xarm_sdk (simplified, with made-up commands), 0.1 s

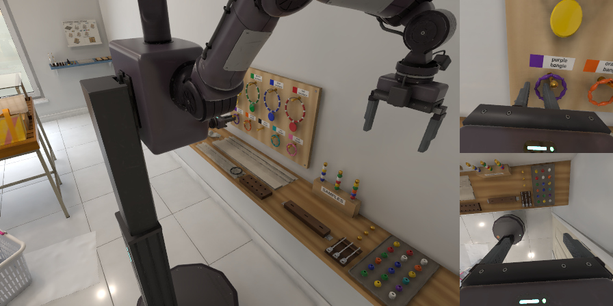R 370 -505 522, 0 0 -100, 0 -100 0, 110. L 636 505 146, 100 0 -3, 0 -100 0, 26. Base. Camera -214 -731 793, 48 71 -51, 82 -57 -2
right.set_servo_cartesian([370.0, -504.7, 522.4, -179.9, 0.1, 0.0])
right.set_gripper_position(850)
left.set_servo_cartesian([636.3, 505.0, 146.4, 177.8, -88.1, 1.9])
left.set_gripper_position(202)
base.move(0.0, 0.0, 0.0)

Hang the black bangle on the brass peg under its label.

right.set_servo_cartesian([370.5, -504.5, 522.3, -179.9, 0.1, 0.0])
left.set_servo_cartesian([620.8, 504.1, 145.9, 178.8, -88.0, 1.1])
base.move(0.1, 0.0, 0.0)
